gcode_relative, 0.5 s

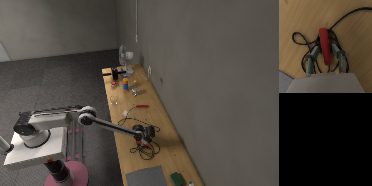R -125 -830 881, 19 18 -97, 70 -71 1, 46. Base. Camera -886 -572 2241, 71 -20 -67, -26 -96 1

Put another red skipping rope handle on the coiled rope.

G91 G1 X12.4 Y-7.0 Z76.2 A-1.1 B1.2 C1.1 S46.0
